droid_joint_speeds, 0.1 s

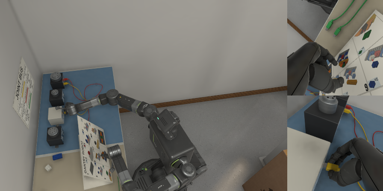R joints 74 59 -72 58 -142 80 -62, 551 -658 39, 35 -13 -93, -30 -95 2, 11, tips 14 31 124, 24 56 126, 6 58 125, -10 43 56, -22 42 51. L joints 105 10 -92 102 -81 64 67, 402 -132 153, 57 -55 -61, 70 -6 71, 18, tips 15 -24 124, 16 -70 125, 7 -43 74, -10 -40 66, -22 -39 59. Torso joints 277. Base. Camera 488 536 1652, -28 -54 -79, -90 42 3

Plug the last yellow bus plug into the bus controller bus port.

[-0.01, 0.00, 0.00, 0.00, 0.00, -0.01, 0.00, 1.00, 0.000, 0.000, 0.000, 0.000, 0.000, 0.000, 0.000, 0.000, 0.000, 0.000, 0.000, 0.000, 0.000, 0.000, 0.000, 0.00, 0.00, 0.00, 0.00, 0.00, 0.00, 0.00, 0.82, 0.000, 0.000, 0.000, 0.000, 0.000, 0.000, 0.000, 0.000, 0.000, 0.000, 0.000, 0.000, 0.000, 0.000, 0.000, 0.000, 0.000, 0.000, 0.00]
